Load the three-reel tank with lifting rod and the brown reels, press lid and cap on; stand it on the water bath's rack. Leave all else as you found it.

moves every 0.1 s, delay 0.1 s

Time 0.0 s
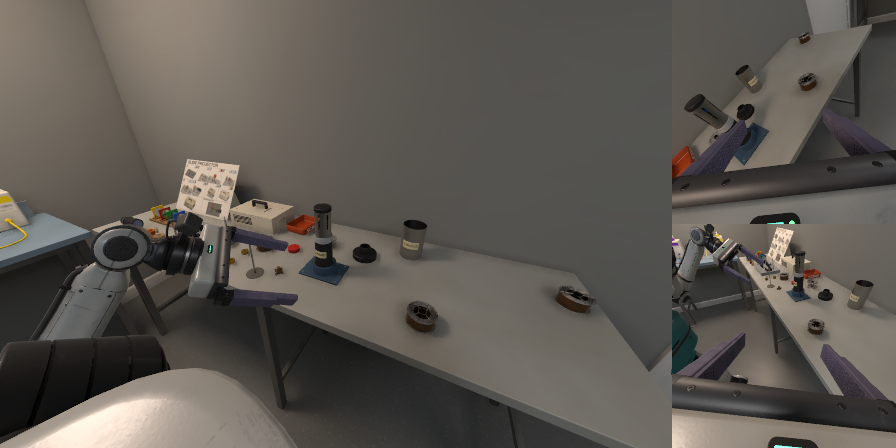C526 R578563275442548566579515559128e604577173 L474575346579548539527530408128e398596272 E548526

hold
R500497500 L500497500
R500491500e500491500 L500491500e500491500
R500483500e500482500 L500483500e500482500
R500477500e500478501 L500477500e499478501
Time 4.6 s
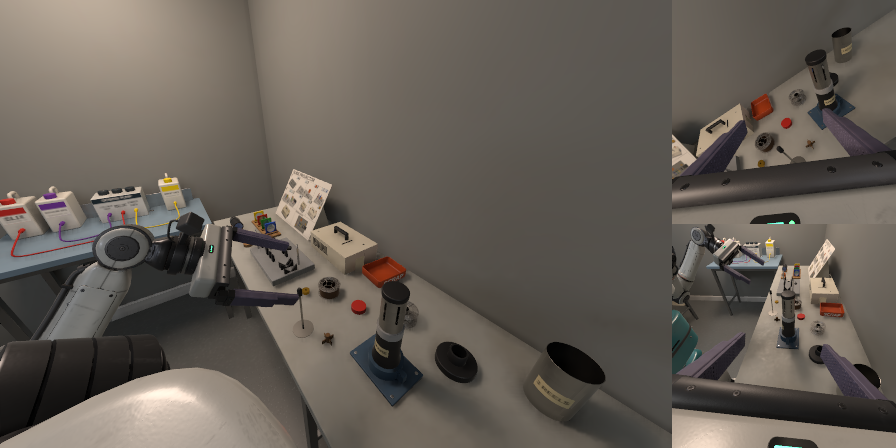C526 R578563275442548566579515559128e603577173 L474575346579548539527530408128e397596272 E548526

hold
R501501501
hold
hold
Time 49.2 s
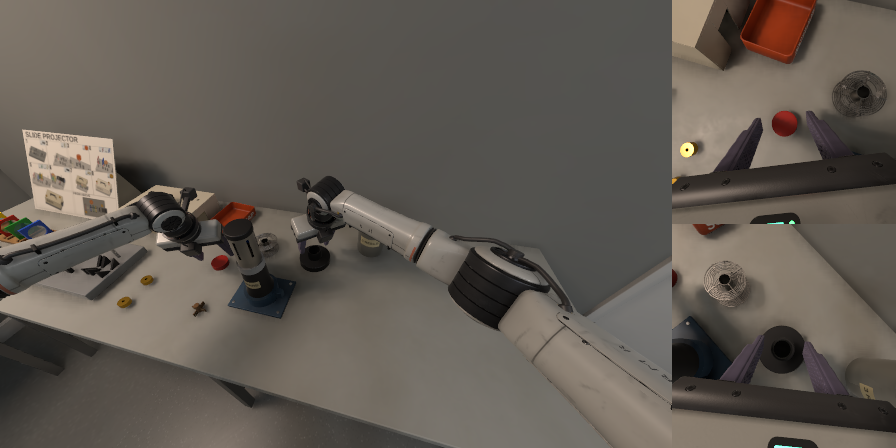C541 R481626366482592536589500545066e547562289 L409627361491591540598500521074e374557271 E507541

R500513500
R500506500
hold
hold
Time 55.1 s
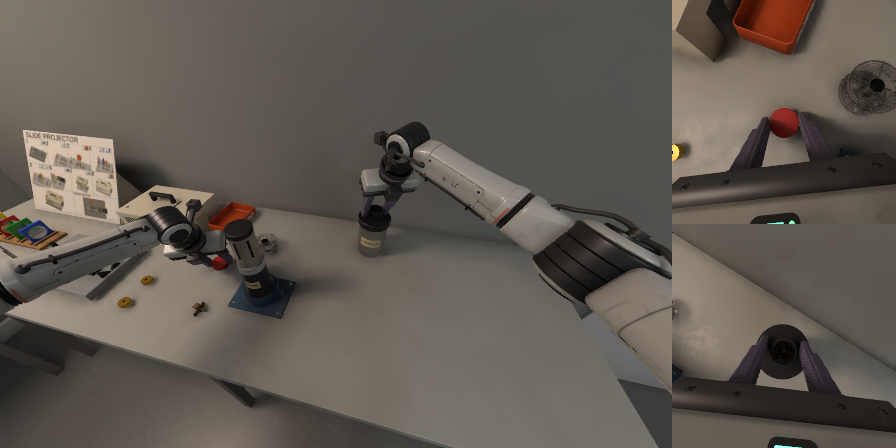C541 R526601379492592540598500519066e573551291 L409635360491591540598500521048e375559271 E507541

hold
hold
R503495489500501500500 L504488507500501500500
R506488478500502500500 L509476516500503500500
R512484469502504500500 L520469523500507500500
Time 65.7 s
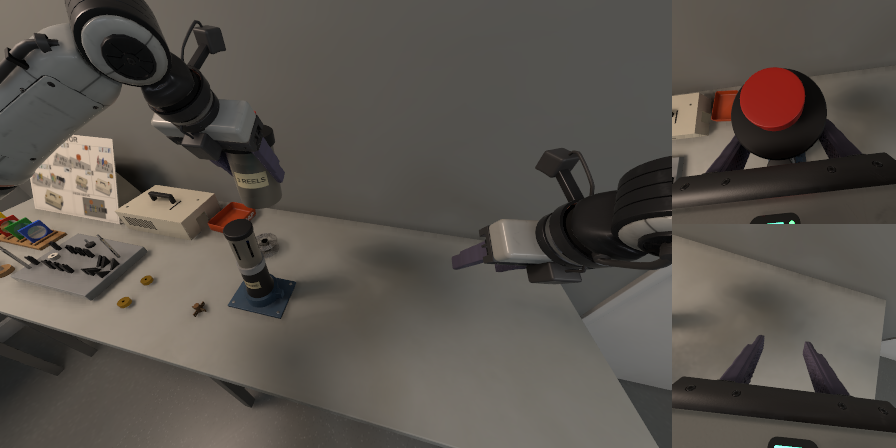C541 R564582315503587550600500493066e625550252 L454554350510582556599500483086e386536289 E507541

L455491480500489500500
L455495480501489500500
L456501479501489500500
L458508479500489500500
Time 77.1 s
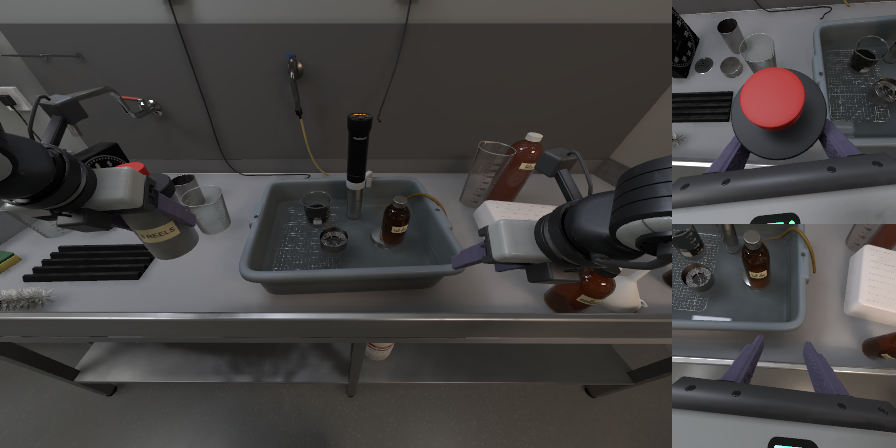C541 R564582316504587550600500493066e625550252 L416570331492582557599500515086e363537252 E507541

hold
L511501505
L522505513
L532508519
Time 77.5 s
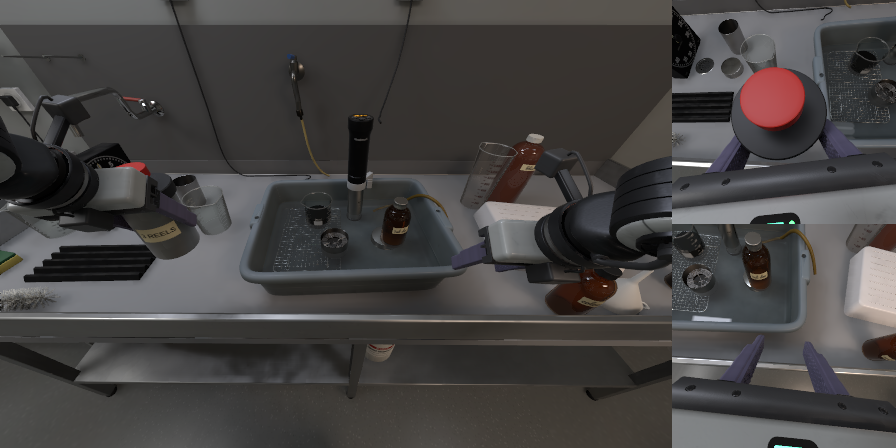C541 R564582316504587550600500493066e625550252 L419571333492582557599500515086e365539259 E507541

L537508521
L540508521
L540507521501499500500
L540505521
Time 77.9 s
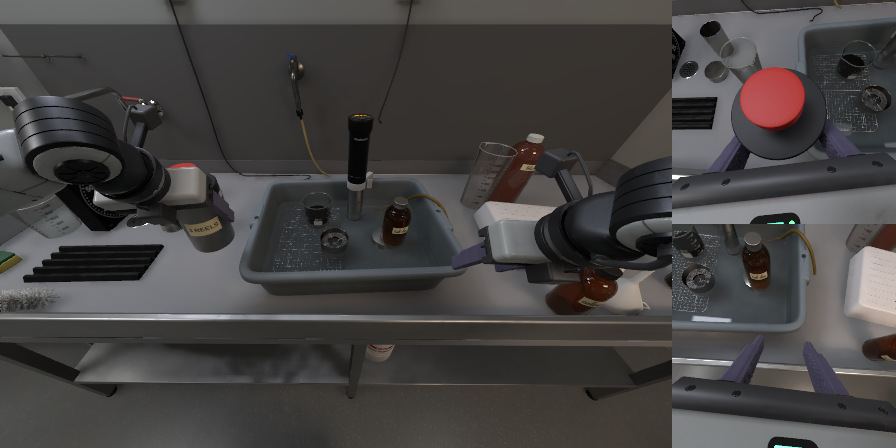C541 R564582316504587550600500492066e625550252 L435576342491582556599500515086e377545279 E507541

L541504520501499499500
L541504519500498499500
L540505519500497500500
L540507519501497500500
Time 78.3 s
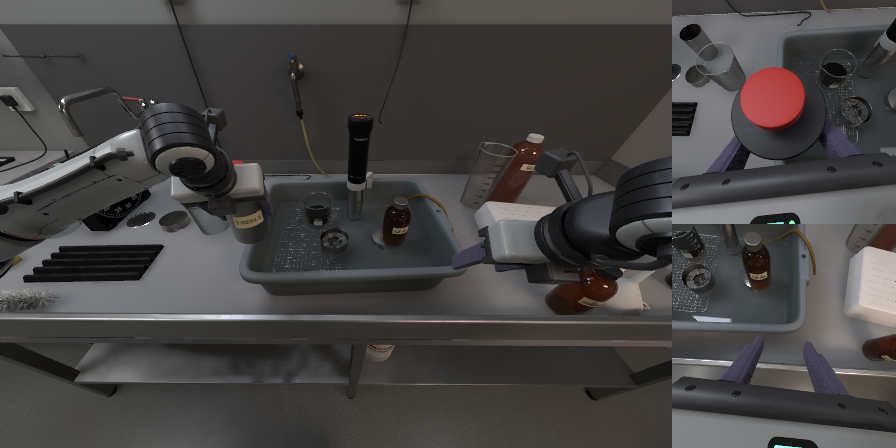C541 R564582316504587550600500492066e625550252 L453579352489582556598500519086e395548294 E507541

L538512517501496500500
L529522515501496500500
L519533513501496499500
L507540510501497499500
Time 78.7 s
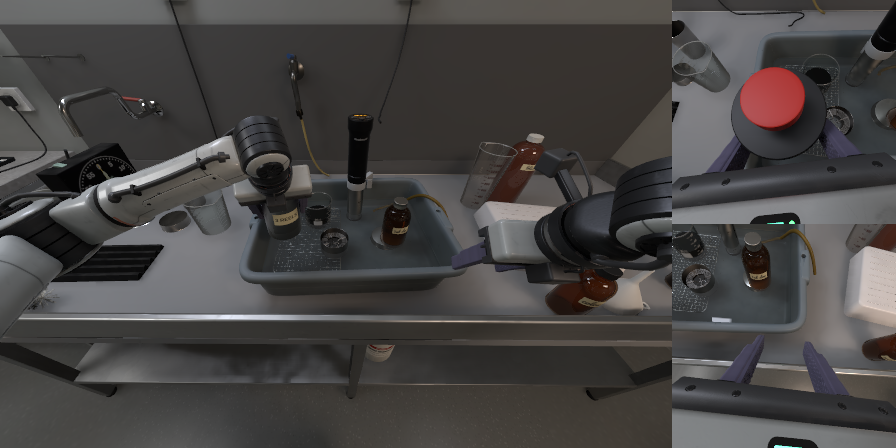C541 R563582316504587550600500492066e624550252 L467588359485582555597500525086e408552301 E507541

L499542507500498500500
L496540505500499500500
L496536503
L496529501
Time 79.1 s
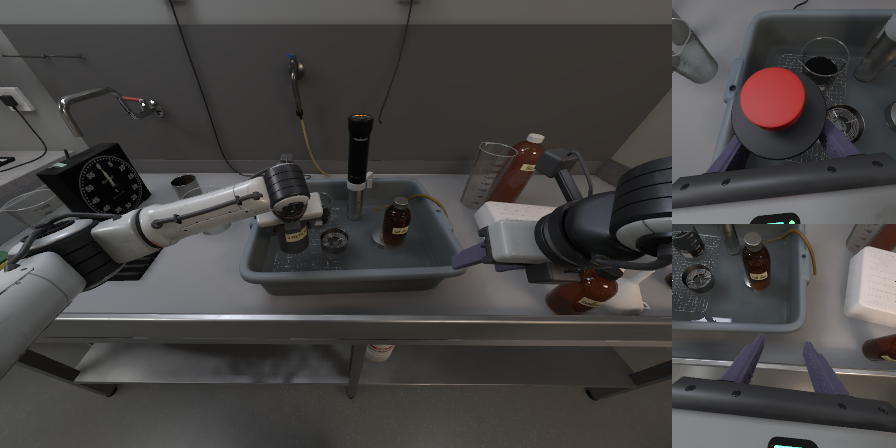C541 R563582316504587550600500493066e625550252 L468606363484582555596500528086e408560299 E507541

L498523500
L500517499
L500513498
L500508499
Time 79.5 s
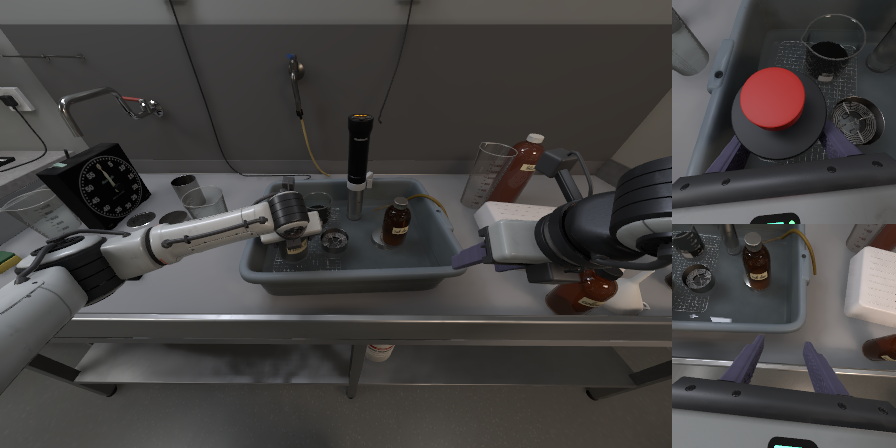C541 R563582316504587550600500493066e625550252 L467617363484582555596500528086e408564297 E507541

L500506499
L500503499
hold
L500499500
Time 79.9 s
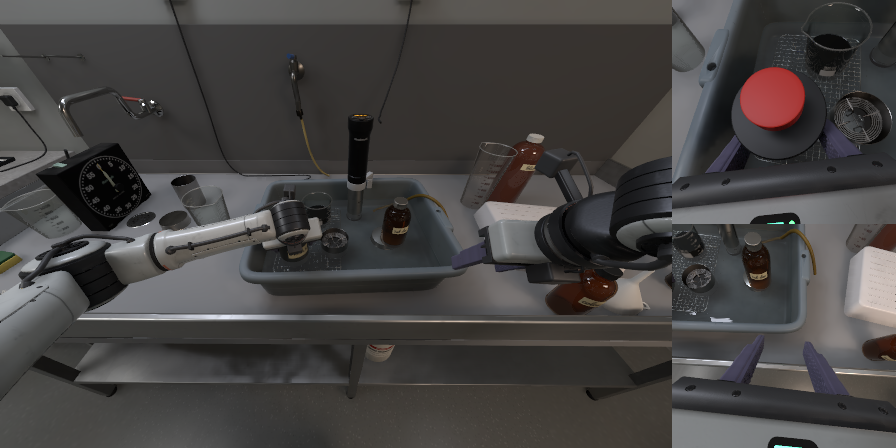C541 R564582316504587550600500493066e625550252 L467619363484582555596500528086e408565297 E507541

hold
L500500500500500500517
hold
hold
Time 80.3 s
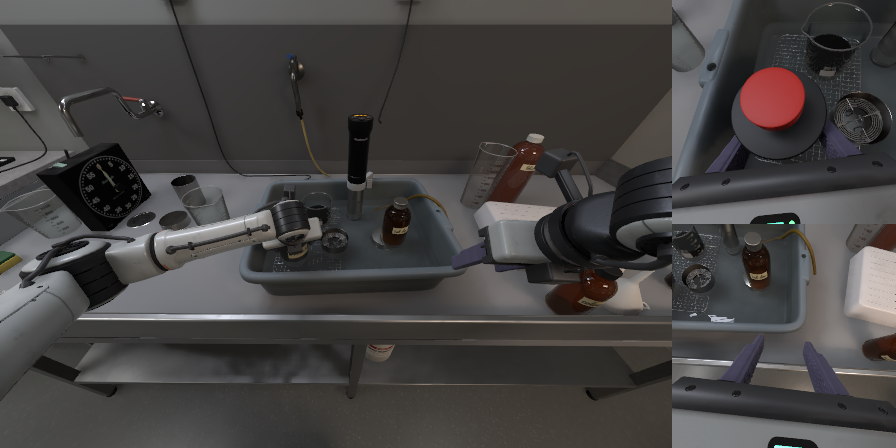C541 R563582316504587550600500493066e625550252 L467619363484582555596500528086e408565297 E507541

hold
hold
hold
hold
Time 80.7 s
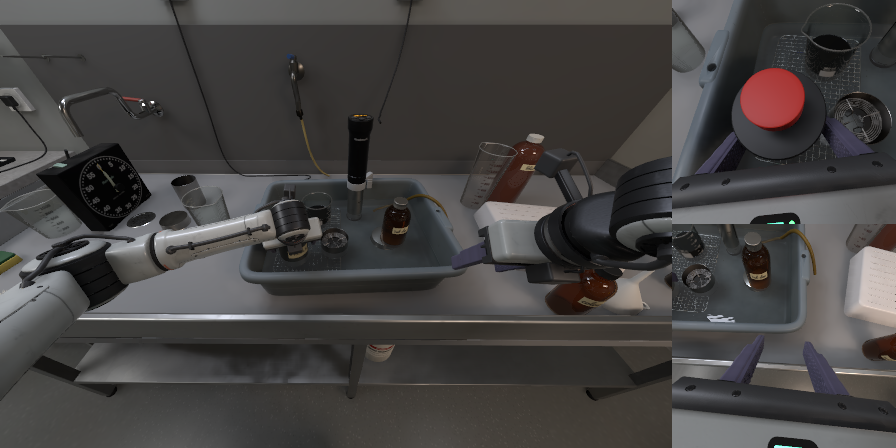C541 R563582316504587550600500493066e625550252 L467619363484582555596500528103e408565297 E507541

hold
L500499499
L502489493
L504477487
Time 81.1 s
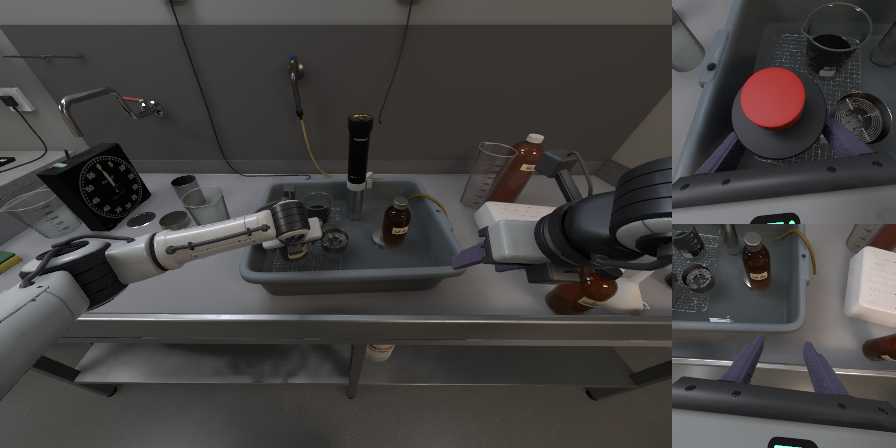C541 R563582316504587550600500493066e625550252 L467618362484582555596500528103e408564297 E507541

L505468482
L506463479e500484506
L507461476
L507460475
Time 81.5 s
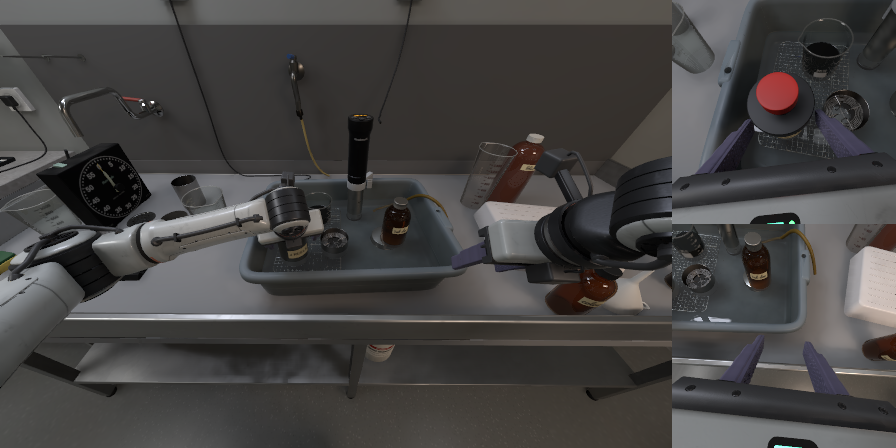C541 R564582316504587550600500493066e625550252 L469604354484582556596500528103e408558299 E507541

L508460474e505473509
L509460472e506459511
L509460470e505453509
L509463469e508453507
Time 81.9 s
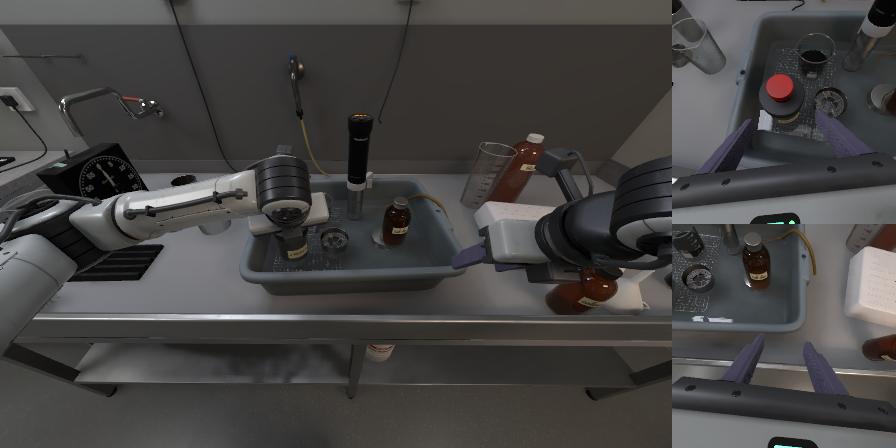C541 R563582316504587550600500493066e625550252 L473586342484582556596500528103e410543303 E507541

L508470474e507458503
Re500503501 L505479481e506471502
L503488490e504483500
hold
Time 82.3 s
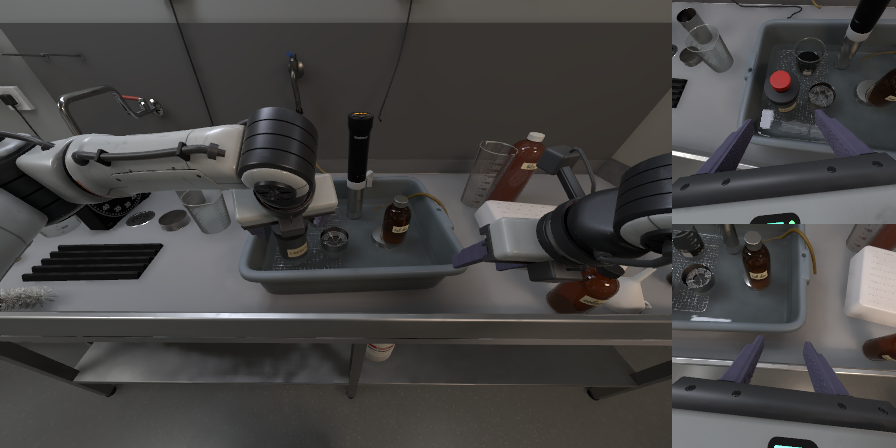C541 R563582316504587550600500493066e624550252 L476574332484582556596500528103e413529304 E507541

L500501500
hold
hold
hold
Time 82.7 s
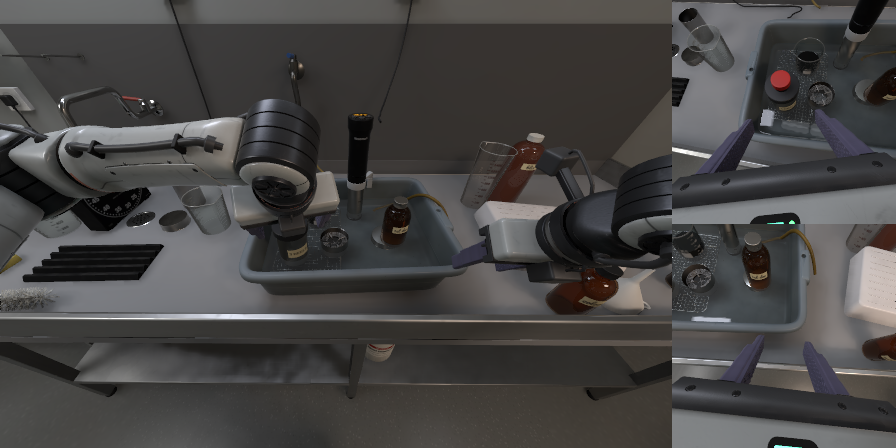C541 R563582316504587550600500493066e625550252 L476574332484582555596500528103e413529304 E507541

hold
hold
hold
hold
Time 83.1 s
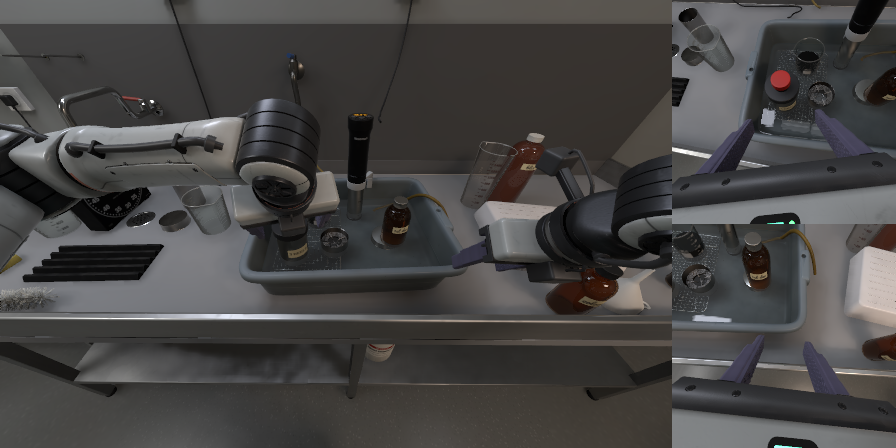C541 R563582316504587550600500493066e625550252 L476574332484582555596500528103e413529304 E507541

hold
hold
hold
hold
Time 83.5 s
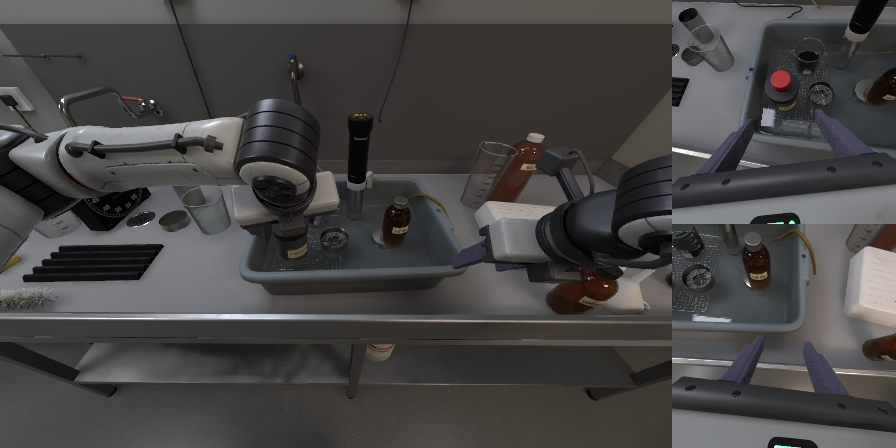C541 R563582316504587550600500493066e625550252 L476574332484582555596500528103e413529304 E507541

hold
hold
hold
hold
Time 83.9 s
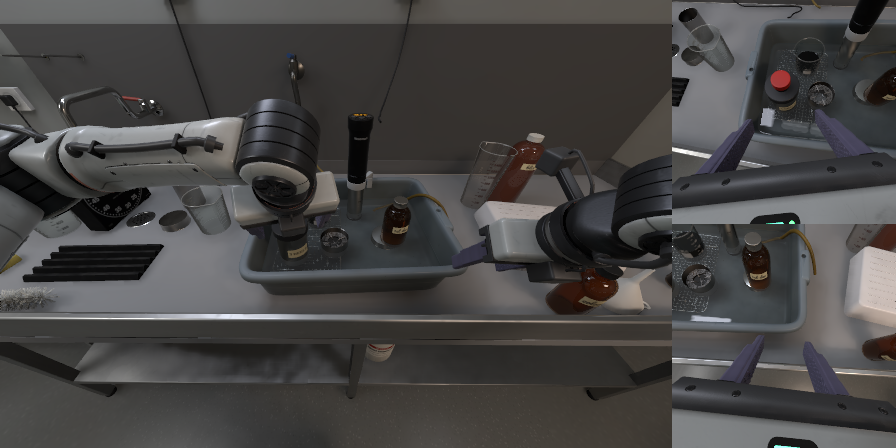C541 R563582316504587550600500493066e625550252 L476574332484582555596500528103e413529304 E507541

done
